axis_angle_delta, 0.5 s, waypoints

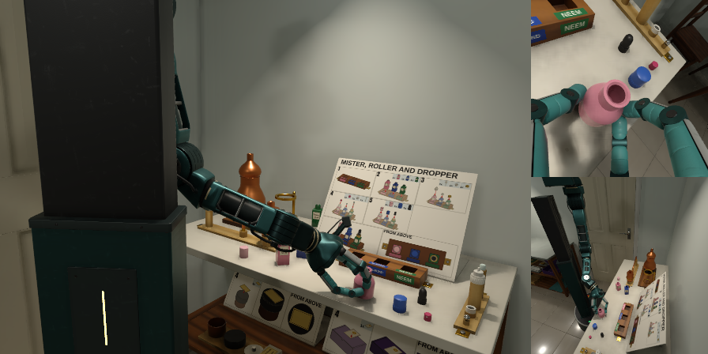R 67 -485 838, -13 -76 -63, -99 17 1, 34, tips 0 -51 154, 10 6 149, -11 6 150. Base. Camera -758 -288 1251, 98 3 -20, 4 -100 2

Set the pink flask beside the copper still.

position: 13.4 7.8 11.0; rotation: 0.00 0.00 1.00 5.6; gripper: 1.9; thumb: 0.0 1.0 -0.1; index: -0.3 -0.1 -0.2; middle: 0.6 -0.3 -0.3
base: 0.0 0.0 0.0
